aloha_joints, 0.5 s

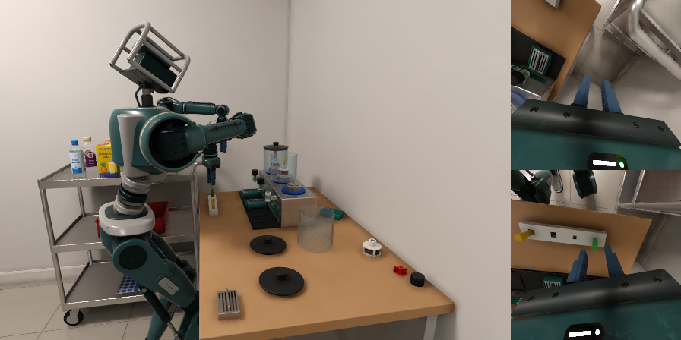R joints 96 -15 -105 86 -82 74 -82, 320 156 99, 0 -1 -100, 0 100 -1, 31. L joints 118 59 -115 100 104 -87 37, 458 315 212, -1 0 -100, 1 100 0, 22. Torso joints 365. Base. Camera -182 -1109 504, 49 83 -25, 86 -51 0
[2.051, 1.023, -2.010, 1.747, 1.814, -1.512, 0.653, 0.20, 1.680, -0.256, -1.834, 1.496, -1.435, 1.296, -1.424, 0.29, 0.365, 0.000, 0.000, 0.000]

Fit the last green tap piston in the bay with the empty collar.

[2.051, 1.023, -2.010, 1.746, 1.814, -1.511, 0.653, 0.20, 1.664, -0.257, -1.850, 1.495, -1.450, 1.279, -1.422, 0.29, 0.365, 0.000, 0.000, 0.000]
